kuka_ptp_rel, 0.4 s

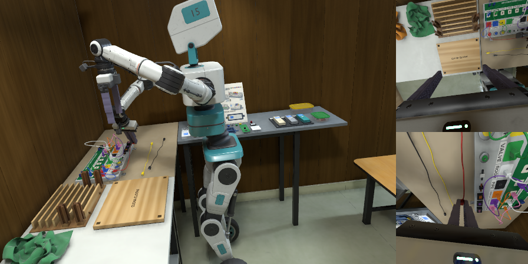R joints 93 -3 -113 67 96 -101 -6, 464 -86 899, -9 -52 -85, 96 -27 6, 11. L joints 137 62 -108 92 -67 113 -149, 409 379 1189, 0 0 -100, 0 -100 0, 128. Torso joints 384. Base. Camera 100 1493 1481, -1 -94 -34, -99 5 -10

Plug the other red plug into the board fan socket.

R: PTP_REL {A1 6.51, A2 9.24, A3 8.95, A4 6.41, A5 1.24, A6 14.26, A7 16.85}
R: GRIP(6.8)
L: PTP_REL {A1 0.12, A2 -0.14, A3 0.06, A4 -0.30, A5 0.07, A6 0.22, A7 -0.12}
SET_torso({t1 -1.9})
